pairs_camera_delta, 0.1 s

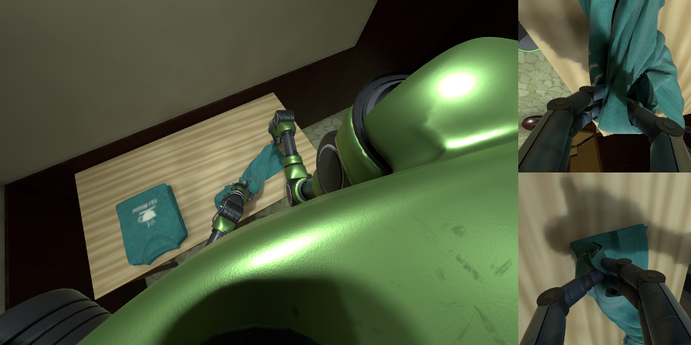R 102 -171 992, 10 54 84, 46 72 -52, 0, tips 0 -8 144, 12 4 146, -12 5 146. L -46 98 875, 33 8 94, -19 -97 15, 6, tips 0 19 144, 12 -3 147, -12 -4 146. Base. Camera 975, 0 -36 -93

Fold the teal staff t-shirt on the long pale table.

R: position x=+1 y=+1 z=-1 rotation rx=+0.0 ry=-0.1 rz=+0.0 thumb thumb_x=+0 thumb_y=+26 thumb_z=-16 index index_x=+0 index_y=-21 index_z=-12 middle middle_x=+0 middle_y=-21 middle_z=-12 | L: position x=+8 y=-3 z=-8 rotation rx=+0.6 ry=+0.7 rz=+0.0 grip=-6 thumb thumb_x=+0 thumb_y=-28 thumb_z=-14 index index_x=+0 index_y=+22 index_z=-13 middle middle_x=+0 middle_y=+22 middle_z=-13 | base forward=-12 left=-9 turn_left=+0.0
